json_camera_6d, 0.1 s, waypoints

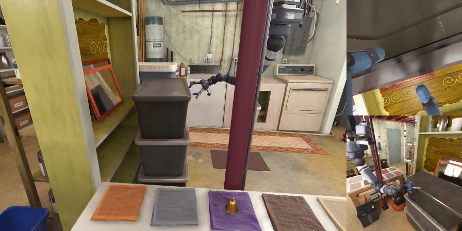R 162 -217 1647, -90 40 18, -41 -64 -65, 66, tips 0 -45 147, 115 0 129, 0 36 146, -111 0 132. Base. Camera 677, 0 -94 -35
{"arm": {"position": [0.162, -0.217, 1.647], "rotation": [0.142, 0.661, -0.737, -0.415, -0.636, -0.650], "gripper": 0.066, "thumb": [0.000, -0.045, 0.147], "index": [0.115, 0.000, 0.129], "middle": [0.000, 0.036, 0.146], "ring": [-0.111, 0.000, 0.132]}, "base": [0.000, 0.000, 0.000]}

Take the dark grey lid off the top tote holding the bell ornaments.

{"arm": {"position": [0.162, -0.217, 1.648], "rotation": [0.131, 0.638, -0.759, -0.417, -0.659, -0.626], "gripper": 0.064, "thumb": [0.000, -0.044, 0.147], "index": [0.114, 0.000, 0.130], "middle": [-0.001, 0.037, 0.147], "ring": [-0.116, 0.000, 0.128]}, "base": [0.000, -0.001, 0.000]}
